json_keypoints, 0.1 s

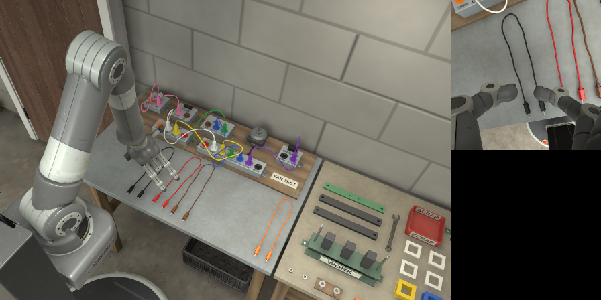R 486 44 124, 31 7 -95, -32 -93 -17, 22, tips 0 -24 158, 30 125 156, 0 21 160, -30 125 157. Base. Camera -219 -559 1289, 59 25 -77, 46 -89 6
{"arm": {"points": [448.9, 35.8, 237.8, 493.1, 63.6, 127.7, 479.8, 24.6, 120.4], "thumb": [0.0, -23.8, 158.1], "index": [30.3, 125.1, 156.4], "middle": [0.0, 21.4, 159.7], "ring": [-30.3, 124.9, 156.8]}, "base": [0.0, 0.0, 0.000]}

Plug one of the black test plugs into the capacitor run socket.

{"arm": {"points": [437.4, 46.1, 231.9, 470.5, 75.1, 118.3, 462.3, 34.2, 113.3], "thumb": [0.0, -23.5, 158.0], "middle": [0.0, 22.0, 159.8], "ring": [-30.3, 124.5, 157.2]}, "base": [0.1, 0.0, 0.000]}
